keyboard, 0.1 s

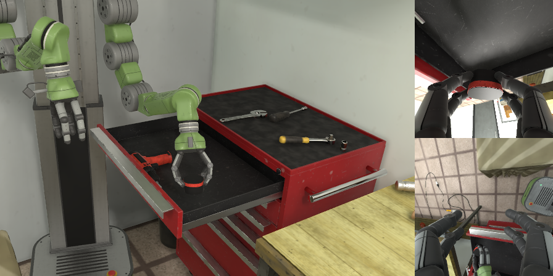R -332 495 1001, 16 97 -20, -50 26 83, 78, tips 18 -47 147, 18 47 147, -18 47 147, -18 -47 147. L -6 682 1100, 12 88 -46, 99 -9 10, 36, tips 20 26 145, 18 -26 146, -18 -31 146, -18 35 146. Camera 786, 2 44 90, 100 -6 0

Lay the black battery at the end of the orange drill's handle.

L> a5 w20 i4 e3 l4 x15 ring 0 1 0
